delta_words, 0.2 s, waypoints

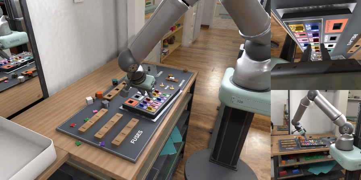R 50 440 746, 31 83 45, -84 3 53, 26. Base. Camera 521, 0 49 87, 100 0 0

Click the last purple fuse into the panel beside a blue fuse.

R up 6 away 1 tipnear 13 ccw 34 tipright 19 B500500500
